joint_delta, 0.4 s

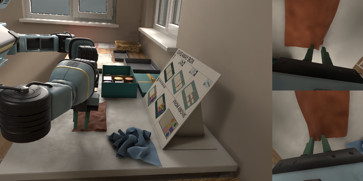R joints 121 25 -87 102 91 -92 -13, 486 -69 20, -7 1 -100, 100 0 -7, 26. L joints 122 38 -88 109 91 -93 -18, 482 155 22, -7 0 -100, -100 -1 7, 26. Torso joints 264. Base. Camera 552 -815 444, 15 92 -35, 99 -14 7

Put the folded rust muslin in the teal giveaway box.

R529516508528513488508503 L520506518514512486518503 T502 B500500500
